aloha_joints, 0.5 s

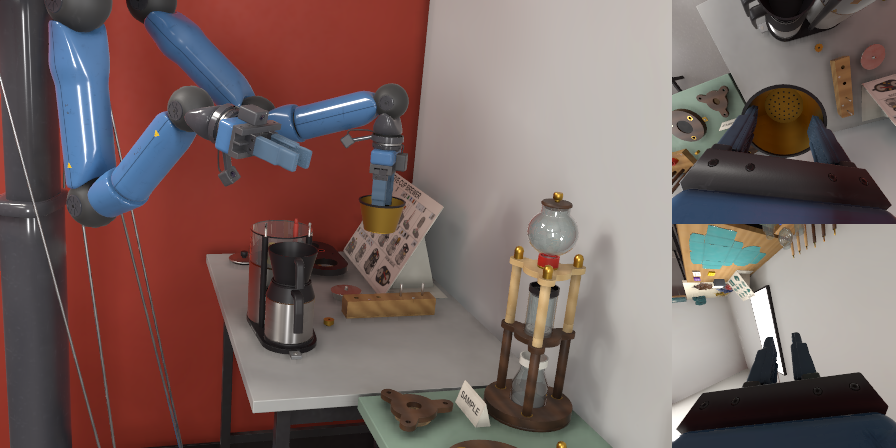R joints 30 -1 138 0 -59 0, 510 -464 545, 85 -49 -21, 50 87 0, 23. L joints -15 43 66 0 -109 5, 646 58 355, -1 0 -100, 18 98 0, 70. Torso joints 845. Base. Camera 639 -1622 781, -5 96 -28, 100 7 7
[-0.270, 0.751, 1.156, 0.005, -1.910, 0.089, 0.75, 0.526, -0.013, 2.401, 0.006, -1.025, -0.005, 0.25, 0.845, 0.000, 0.000, 0.000]

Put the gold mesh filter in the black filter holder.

[-0.271, 0.752, 1.155, 0.004, -1.909, 0.089, 0.80, 0.528, -0.013, 2.400, 0.007, -1.024, -0.005, 0.25, 0.845, -0.015, 0.008, 0.001]
